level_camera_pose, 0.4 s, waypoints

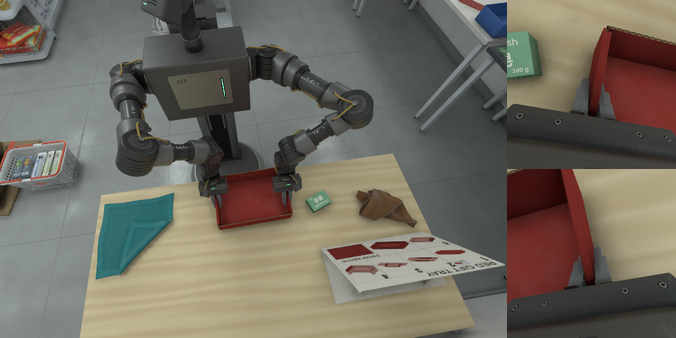R -173 967 328, 7 88 -46, -99 0 -15, 10. L 119 963 338, 7 87 -49, -99 0 -15, 10. Base. Camera 995, -2 89 45, 100 2 0
R457742332507588454401500485010 L530741335507587451401500485010 B500500500

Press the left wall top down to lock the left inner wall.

R457744332508587451401500485009 L530745334506587451401499485008 B501500500
